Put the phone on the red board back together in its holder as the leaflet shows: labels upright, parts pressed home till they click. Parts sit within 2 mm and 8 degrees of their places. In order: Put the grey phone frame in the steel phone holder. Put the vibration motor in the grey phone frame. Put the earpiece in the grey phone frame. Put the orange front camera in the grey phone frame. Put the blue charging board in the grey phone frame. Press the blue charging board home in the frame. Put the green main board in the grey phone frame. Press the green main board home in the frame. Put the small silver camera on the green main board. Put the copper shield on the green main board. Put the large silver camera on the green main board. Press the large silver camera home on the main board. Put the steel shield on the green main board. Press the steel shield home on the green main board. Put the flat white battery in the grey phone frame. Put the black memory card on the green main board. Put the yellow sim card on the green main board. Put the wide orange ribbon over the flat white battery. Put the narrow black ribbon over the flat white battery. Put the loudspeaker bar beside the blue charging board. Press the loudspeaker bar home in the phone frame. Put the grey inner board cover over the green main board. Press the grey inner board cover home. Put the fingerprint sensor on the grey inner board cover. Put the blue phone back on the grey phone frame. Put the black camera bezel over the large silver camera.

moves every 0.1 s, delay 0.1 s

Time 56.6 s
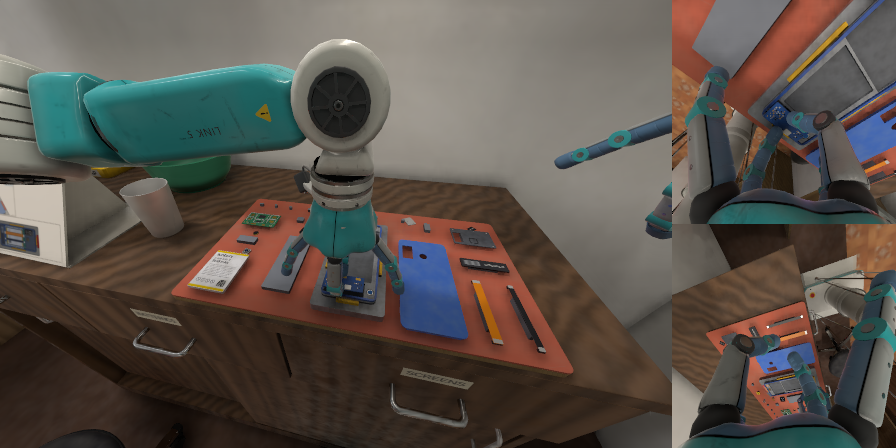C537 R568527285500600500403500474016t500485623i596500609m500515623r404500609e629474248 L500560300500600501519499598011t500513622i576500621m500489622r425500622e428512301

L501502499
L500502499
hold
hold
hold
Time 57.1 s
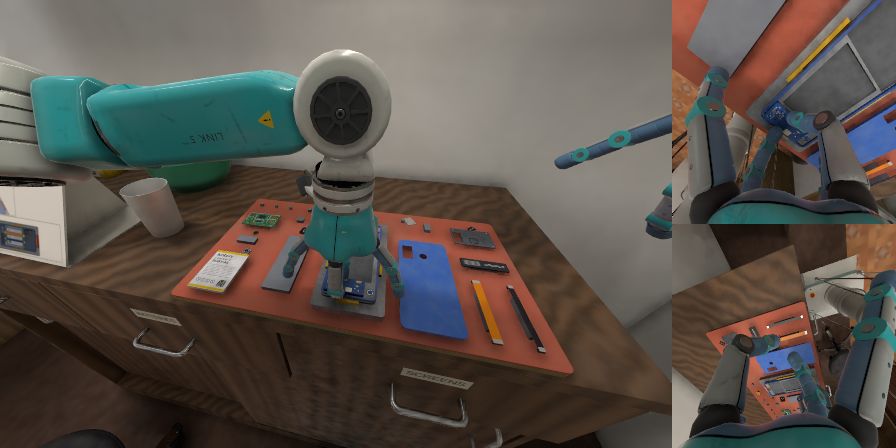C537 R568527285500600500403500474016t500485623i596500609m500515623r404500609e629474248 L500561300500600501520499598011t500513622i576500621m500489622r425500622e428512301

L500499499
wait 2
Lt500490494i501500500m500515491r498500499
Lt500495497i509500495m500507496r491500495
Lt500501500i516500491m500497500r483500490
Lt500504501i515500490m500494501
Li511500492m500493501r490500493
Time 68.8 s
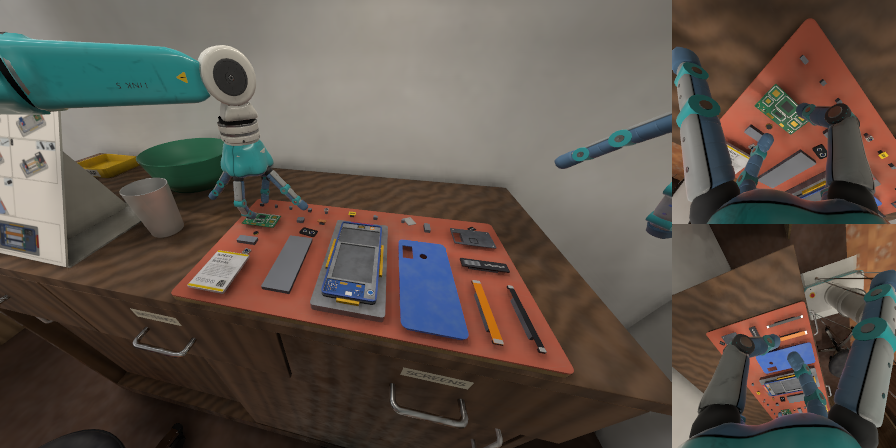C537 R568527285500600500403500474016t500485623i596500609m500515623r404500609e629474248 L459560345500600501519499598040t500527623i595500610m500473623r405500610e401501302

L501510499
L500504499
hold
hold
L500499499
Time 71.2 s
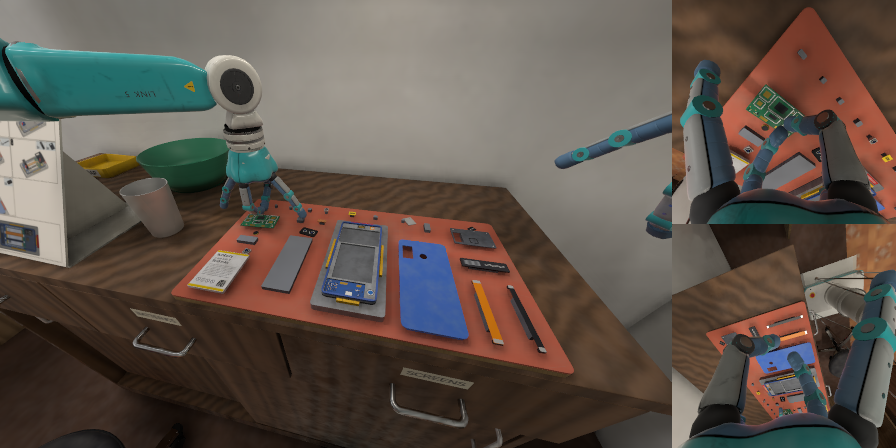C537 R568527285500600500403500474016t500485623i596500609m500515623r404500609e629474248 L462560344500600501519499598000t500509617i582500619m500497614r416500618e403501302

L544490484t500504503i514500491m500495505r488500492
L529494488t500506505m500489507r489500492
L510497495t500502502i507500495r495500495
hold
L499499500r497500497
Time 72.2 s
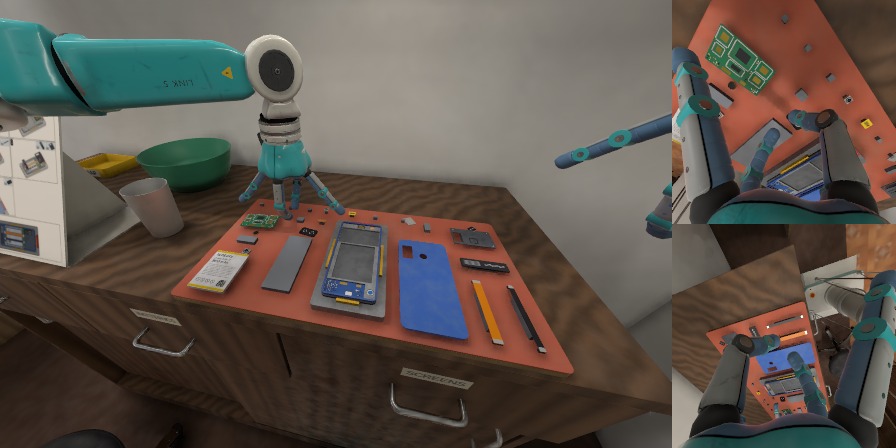C537 R568527285500600500403500474016t500485623i596500609m500515623r404500609e629474248 L477556339500600501519499598022t500518623i595500610m500483623r407500611e413501305

hold
hold
hold
hold
L494497501
L486496503500499500500
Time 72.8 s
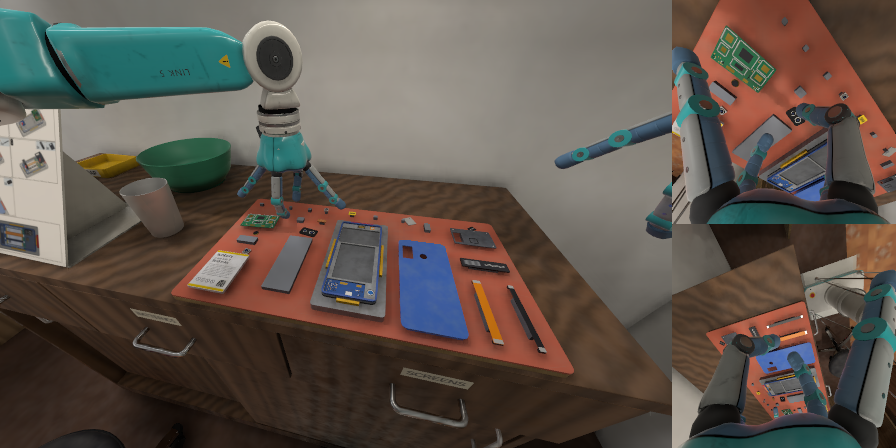C537 R568527285500600500403500474016t500485623i596500609m500515623r404500609e629474248 L477554339500600501519499598040t500527623i595500610m500473623r407500611e413500305

L476500506500497500500
L469504508500496500500
L468507508500496500500
L473507507500497500500
L481507504
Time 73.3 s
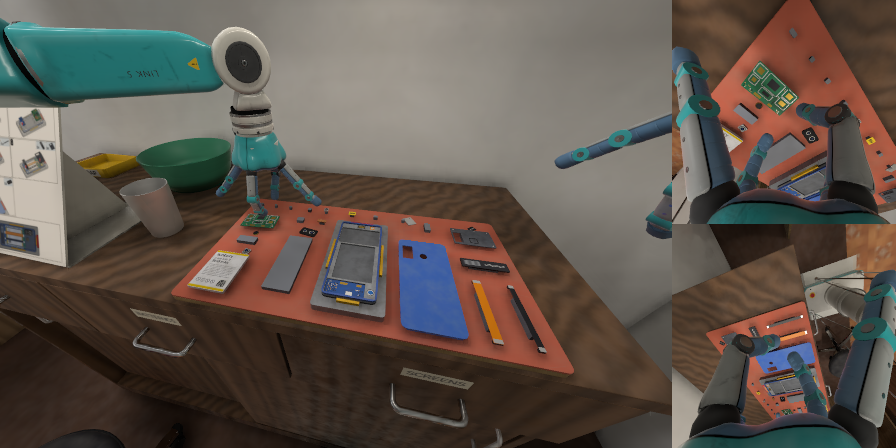C537 R568527285500600500403500474016t500485623i596500609m500515623r404500609e629474248 L465555342500600501514500599041t500527623i595500610m500473623r407500611e404499303

L489506502500499500500
L495504501
hold
hold
hold
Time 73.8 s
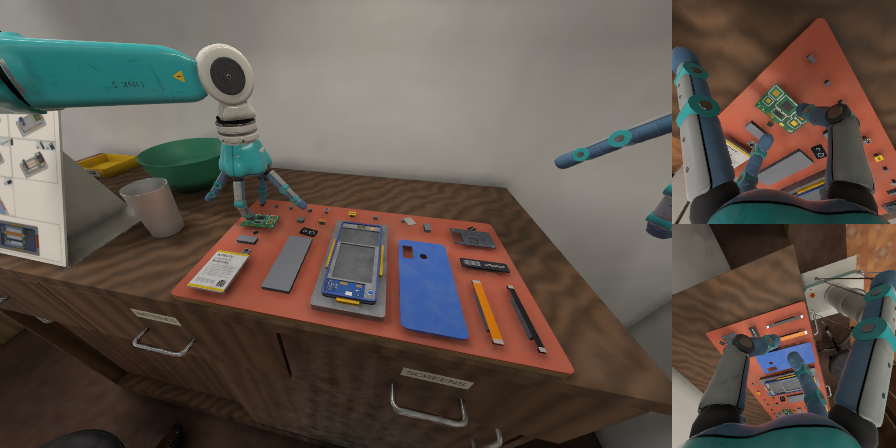C537 R568527285500600500403500474016t500485623i596500609m500515623r404500609e629474248 L459558344500600500513500599041t500527623i595500610m500473623r407500611e401500302

hold
L500507499
L500515499
L500516499
L500510499501500500500
L500504499
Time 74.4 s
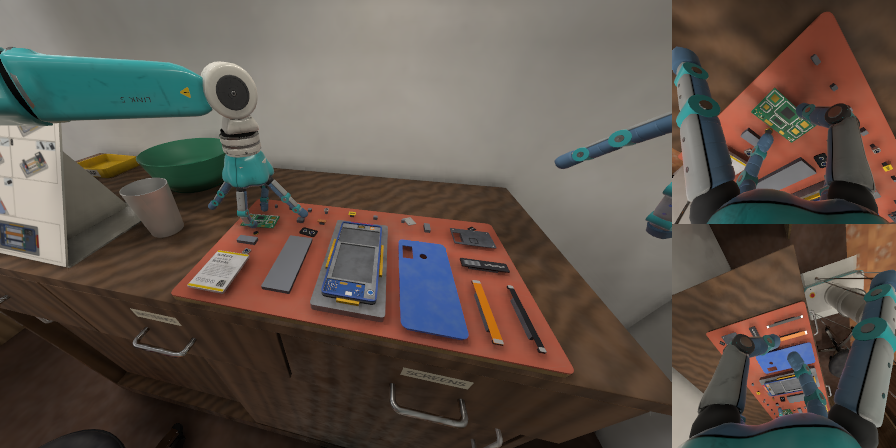C537 R568527285500600500403500474016t500485623i596500609m500515623r404500609e629474248 L459564344499600500513500599041t500527623i595500610m500473623r407500611e401502301

hold
hold
Lt500496500m500505500r497500497
Lt500489500m500511500
Lt500497499i501500499m500506498r497500498
Lt500496498i499500501m500509496r499500499
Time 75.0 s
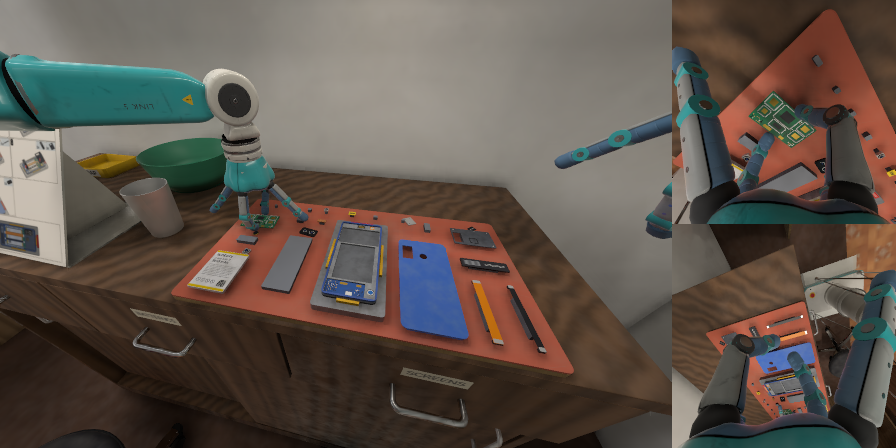C537 R568527285500600500403500474016t500485623i596500609m500515623r404500609e629474248 L459565344499600501513499599035t500524623i595500610m500476624r407500611e402503301

Lt500495497i498500502m500511495
Lt500493498i498500502m500510497r502500501
Lt500493499i497500502m500510497r504500503
Lt500493498i497500502m500512496r505500504
Lt500492497i497500502m500513495r505500504
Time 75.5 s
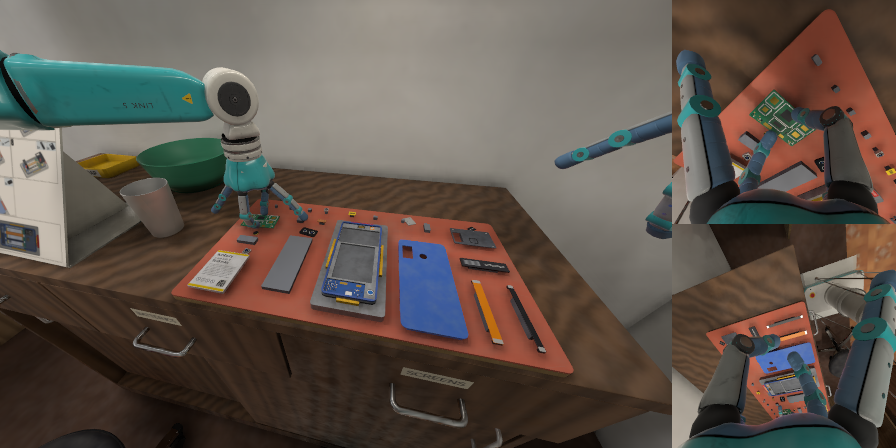C537 R568527285500600500403500474016t500485623i596500609m500515623r404500609e629474248 L459565344499600501513499599027t500520623i592500613m500479623r409500612e402503301

Lt500491496i495500504m500514494r506500504
L500499499i494500504m500516493r505500503
L500496499t500490495m500517492r505500503
L502492499t500489495m500518492r505500503
L505488498t500487494i496500502m500519490r506500503
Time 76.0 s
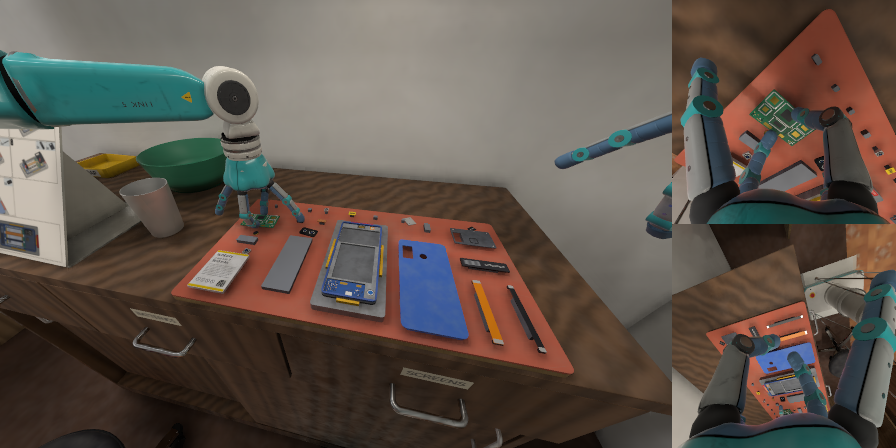C537 R568527285500600500403500474016t500485623i596500609m500515623r404500609e629474248 L459564344499600501513499599027t500520623i585500617m500480623r416500618e401503301

L513486495i494500503m500520490r505500503
L523485492500501500500i494500503r505500502
L535487488500502500500i494500503r504500502
L544490484500502500500
L549493482500502500500
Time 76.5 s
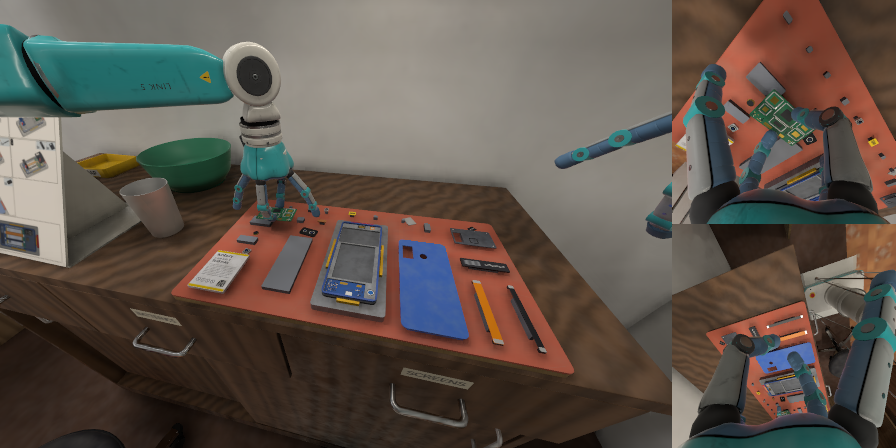C537 R568527285500600500403500474016t500485623i596500609m500515623r404500609e629474248 L472558340499600501514499599027t500520623i578500621m500480623r423500621e407501303

L550495483500502500500
L551497483500502500500
L549499483500502500500
L544500484500502499500
L537503486500502499500
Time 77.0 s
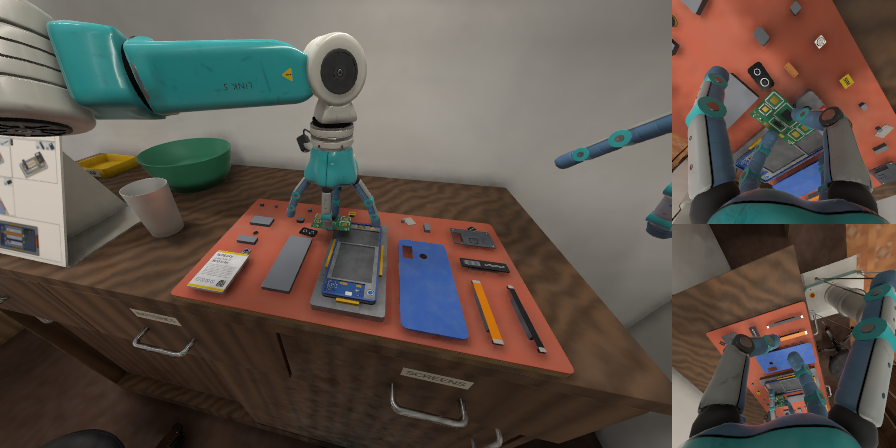C537 R568527285500600500403500474016t500485623i596500609m500515623r404500609e629474248 L496557332499600501518499598027t500520623i576500622m500480623r424500622e429502306

L524506491
L513507495
hold
L501500498
hold
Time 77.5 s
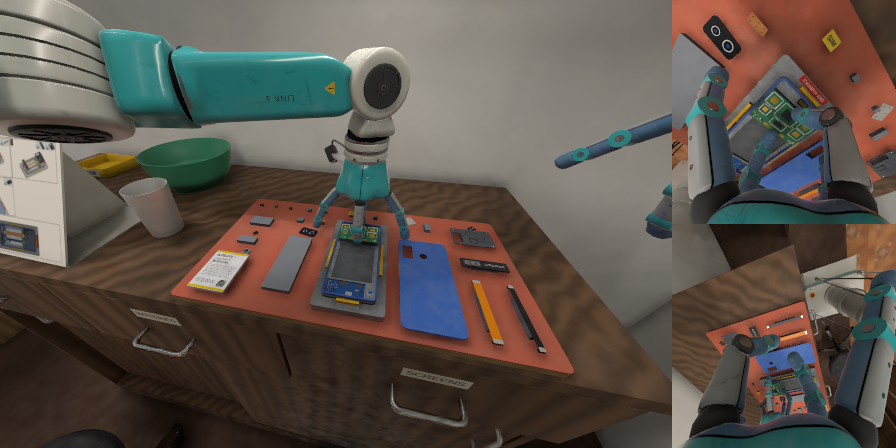C537 R568527285500600500403500474016t500485623i596500609m500515623r404500609e629474248 L508560328500600501520499598027t500520623i576500622m500480623r424500622e440503305

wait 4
L500500499
L501501499
L501503499
L500503499
hold
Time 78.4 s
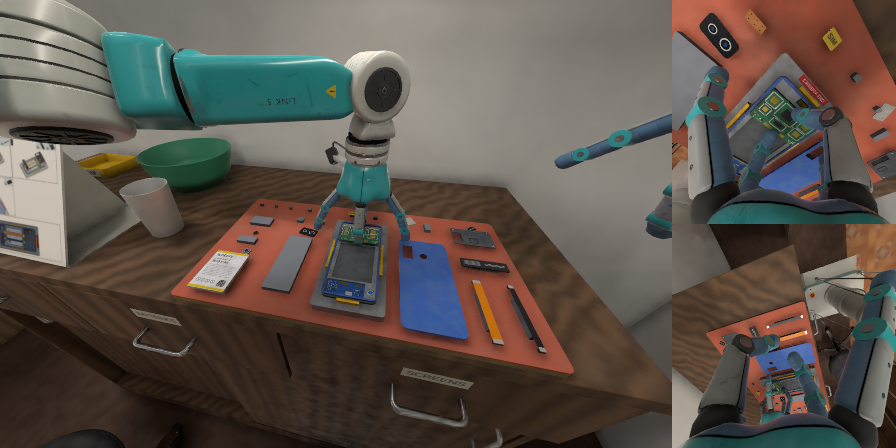C537 R568527285500600500403500474016t500485623i596500609m500515623r404500609e629474248 L509561328500600501520499598027t500520623i576500622m500480623r424500622e440504304

L500500499
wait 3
Lt500488494i501500499m500518491r498500499
Lt500494497i509500495m500509495r490500495
L500499500t500501500i516500491m500499499r484500490
Lt500504500i513500492m500496500r485500490
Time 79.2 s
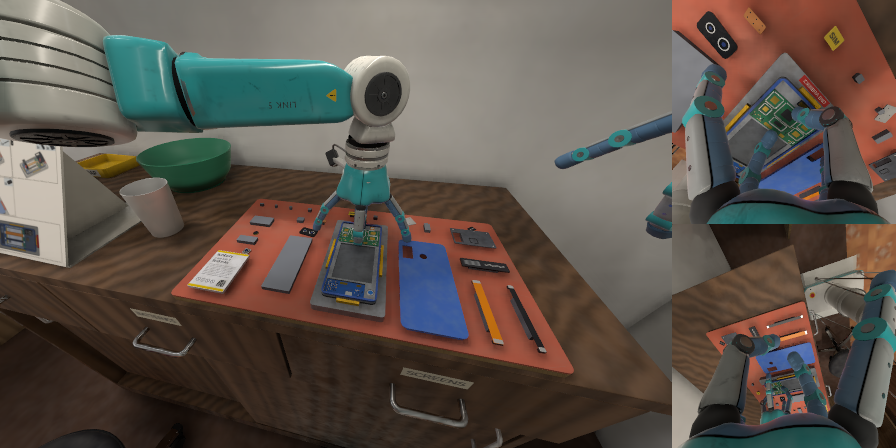C537 R568527285500600500403500474016t500485623i596500609m500515623r404500609e629474248 L509562328500600501520499598027t500521623i581500619m500480623r419500619e440504304

Li511500492m500495501r489500492
Lt500505501i507500494m500495501r493500494
hold
L499498499m500496501r498500498
L499497499
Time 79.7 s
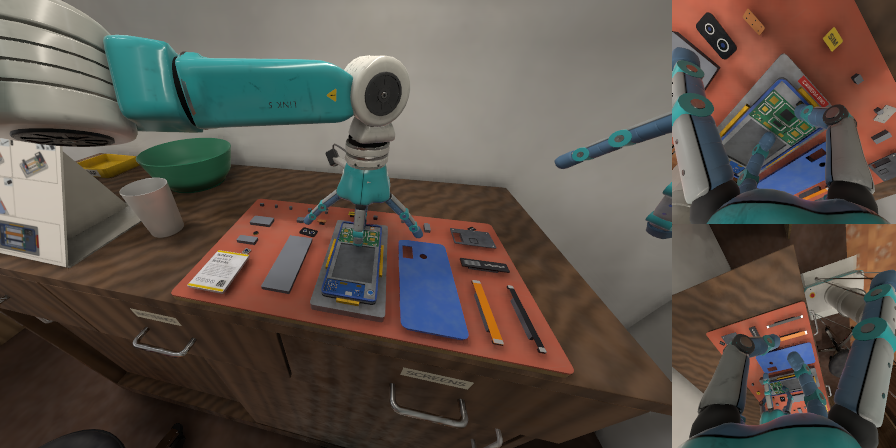C537 R568527285500600500403500474016t500485623i596500609m500515623r404500609e629474248 L509561328500600501520499598035t500525623i595500609m500476623r405500609e440504304

L500495499t500499500m500499500
L500492499m500501500
L500491499m500502500
L499493499
hold
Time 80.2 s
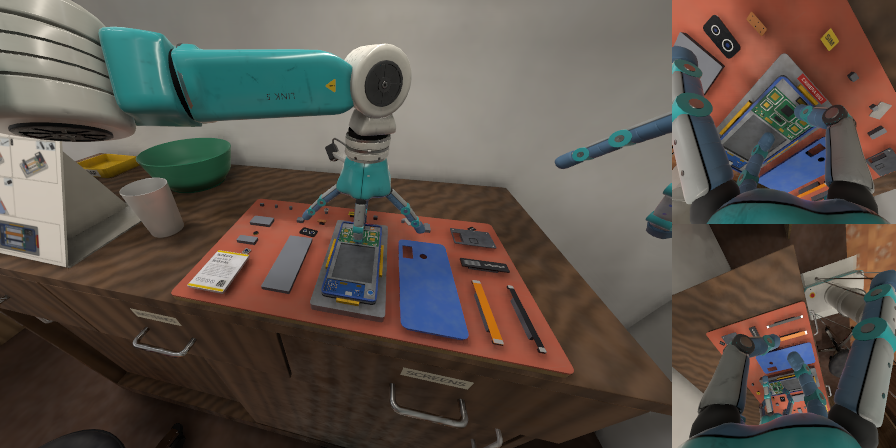C537 R568527285500600500403500474016t500485623i596500609m500515623r404500609e629474248 L509559328500600501520499598036t500524623i596500609m500475623r404500608e440503305

L500498499
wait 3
L500500499t500495500m500505500
hold
L500501499t500495500m500506500
L500501499t500495500m500506500
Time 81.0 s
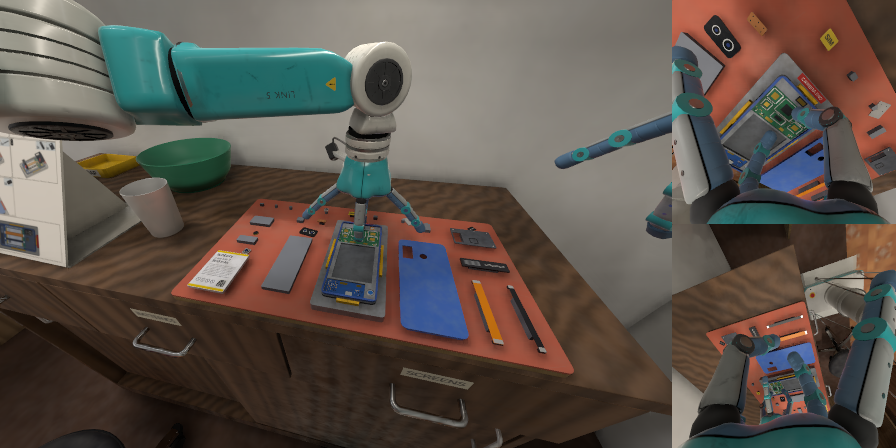C537 R568527285500600500403500474016t500485623i596500609m500515623r404500609e629474248 L509559328500600501520499598027t500520623i596500609m500480623r404500608e440503305

L499501499t500495500m500506500
L499501500t500495500m500506500
Lt500495500m500506500
L500500499t500495500m500506499
L500500499t500498500m500502499
